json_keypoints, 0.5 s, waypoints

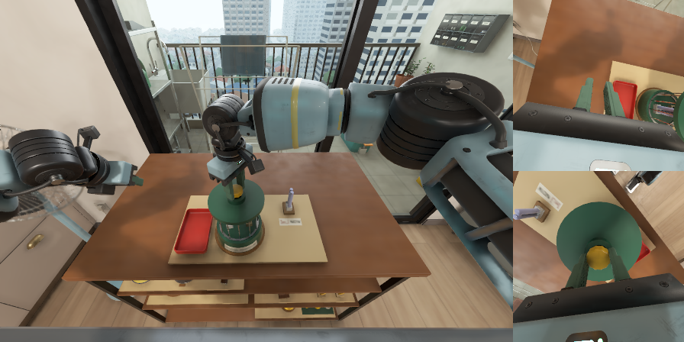R 456 57 224, 0 -1 -100, -84 55 -1, 35. L 473 337 237, 57 1 -82, 0 -100 -1, 20. Base. Camera 125 0 588, 75 0 -67, 0 -100 0
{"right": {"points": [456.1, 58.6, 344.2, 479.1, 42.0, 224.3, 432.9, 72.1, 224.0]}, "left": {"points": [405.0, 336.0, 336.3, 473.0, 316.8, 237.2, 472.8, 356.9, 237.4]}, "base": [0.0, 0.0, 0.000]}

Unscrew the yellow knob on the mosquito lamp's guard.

{"right": {"points": [456.2, 57.8, 345.2, 463.4, 63.3, 225.1, 446.7, 52.4, 225.2]}, "left": {"points": [405.2, 336.4, 336.0, 473.2, 317.2, 236.9, 473.1, 357.3, 237.2]}, "base": [0.6, -0.2, 0.000]}
